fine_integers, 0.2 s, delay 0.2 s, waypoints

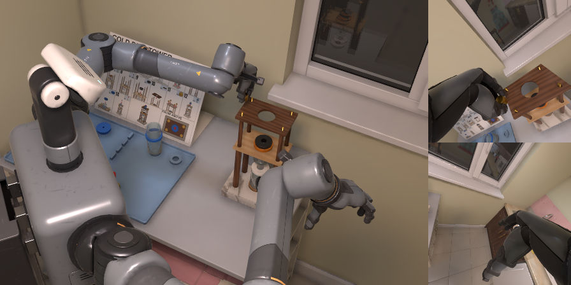R 542 -224 1338, 0 0 -100, 100 0 0, 96, tips 17 -13 122, 29 106 123, 6 107 125, -18 107 121. L 603 317 1210, -1 0 -100, -73 -68 0, 16, tips 17 -30 124, 25 -62 125, 6 -63 124, -13 -42 57. Base. Camera -14 -780 2315, 30 62 -72, 91 -40 3
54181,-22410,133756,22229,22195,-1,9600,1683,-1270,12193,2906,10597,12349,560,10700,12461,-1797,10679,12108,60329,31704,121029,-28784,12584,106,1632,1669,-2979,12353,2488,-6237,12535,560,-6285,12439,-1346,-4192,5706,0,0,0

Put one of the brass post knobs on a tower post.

54207,-22414,133746,22231,22203,5,9600,1682,-1266,12195,2905,10593,12351,560,10697,12462,-1797,10676,12109,68176,27557,120137,-27459,15305,-47,192,1844,-4110,12064,2391,-5515,12315,560,-5814,12270,-1323,-4117,5757,6,11,0
